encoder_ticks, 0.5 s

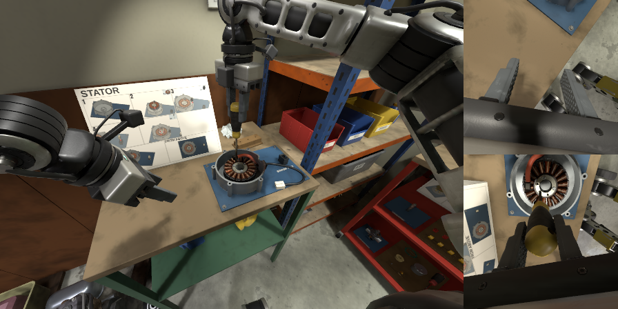R joints 110 28 -91 79 -73 102 -62, 487 -128 238, -1 0 -100, -90 -43 1, 33. L joints 115 50 -106 134 -90 55 -151, 360 73 150, 26 -41 -88, -84 -54 0, 54. Torso joints 377. Base. Head -14 40. Camera 122 -21 420, 74 -19 -65, -25 -97 0
3300,2361,1015,2952,1213,3208,1341,33,3351,2611,839,3568,1023,2677,325,54,377,0,0,2048,1885,2505

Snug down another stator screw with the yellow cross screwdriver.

3272,2345,1057,2939,1186,3235,901,23,3351,2612,839,3568,1023,2677,325,54,377,0,0,2048,1886,2505
